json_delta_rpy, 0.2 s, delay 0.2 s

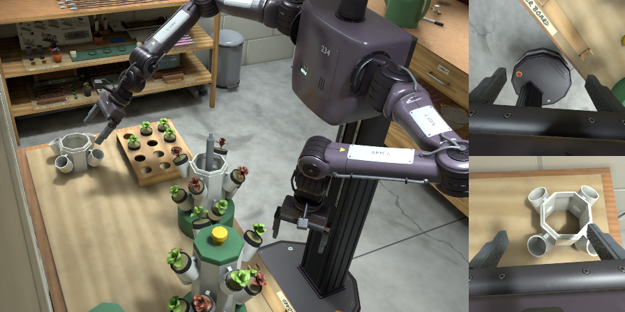R 677 -389 154, 66 1 -75, 4 -100 3, 110. L 324 303 189, 0 0 -100, 69 -72 0, 110. Base. Camera 926 983 1138, -39 -68 -62, -89 44 8

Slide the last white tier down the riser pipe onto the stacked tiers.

{"right": {"position": {"x": 3.2, "y": -8.3, "z": -3.4}, "rotation": {"roll": 0.1, "pitch": -0.6, "yaw": -0.8}}}
